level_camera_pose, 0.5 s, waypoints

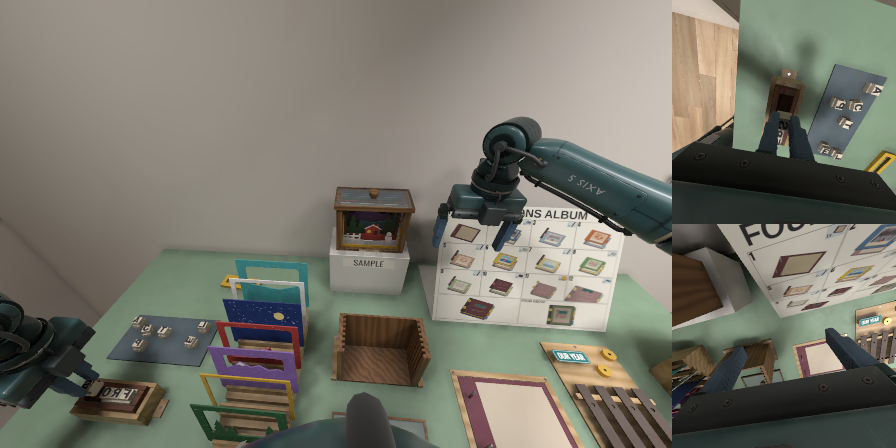R 268 340 377, 0 100 0, 99 0 -10, 110. L -441 484 170, -1 100 1, 8 -1 100, 14. Base. Camera 591, 0 61 79, 100 0 0
R567585344500600500599500490110 L390621293499600501508499600014 B500500500

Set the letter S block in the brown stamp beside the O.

L390622293499600501508499600009
